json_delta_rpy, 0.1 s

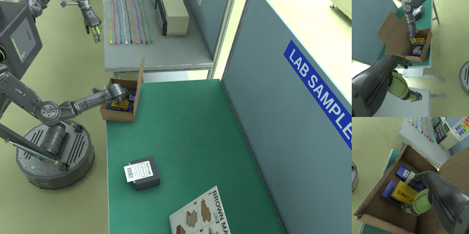R 533 -48 53, 0 0 -100, 2 100 0, 46, tips 16 17 125, 23 77 125, 7 77 125, -11 43 56, -22 42 51. L 334 252 255, 0 0 -100, -72 70 0, 81, tips 15 1 125, 24 -95 126, 6 -95 125, -10 -41 66, -21 -39 59. Base. Camera 795 -986 1117, 3 64 -77, 99 6 10

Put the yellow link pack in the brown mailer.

{"right": {"position": {"x": 0.3, "y": 0.3, "z": -6.8}, "grip": 0.32}}
